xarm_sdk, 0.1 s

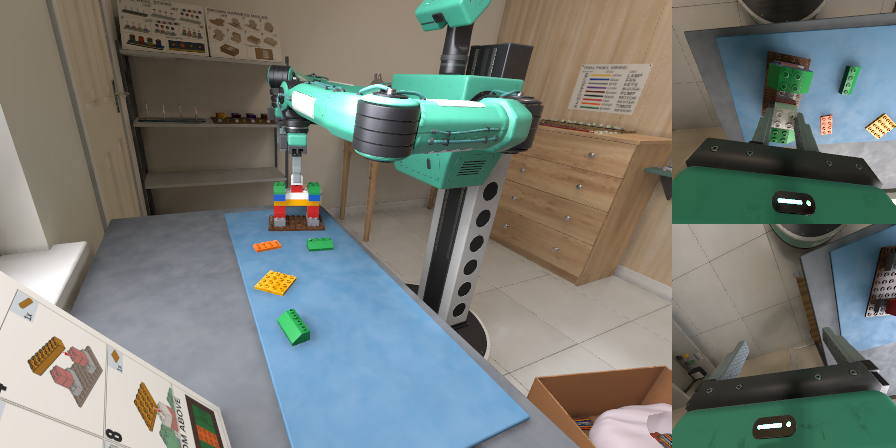R 463 -320 192, 0 -1 -100, 18 98 -1, 110. L 499 -46 152, -1 1 -100, 26 97 1, 30. Base. Camera 777 787 401, -40 -82 -40, -91 42 6
right.set_servo_cartesian([463.4, -319.8, 192.1, -179.2, 0.2, 169.4])
right.set_gripper_position(850)
left.set_servo_cartesian([498.9, -46.2, 152.5, 179.3, -0.5, 164.9])
left.set_gripper_position(235)
base.move(0.0, 0.0, 0.0)

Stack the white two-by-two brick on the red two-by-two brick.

right.set_servo_cartesian([463.6, -320.0, 192.0, -179.1, 0.2, 169.4])
left.set_servo_cartesian([499.4, -45.6, 148.6, 179.4, -0.4, 164.9])
left.set_gripper_position(142)
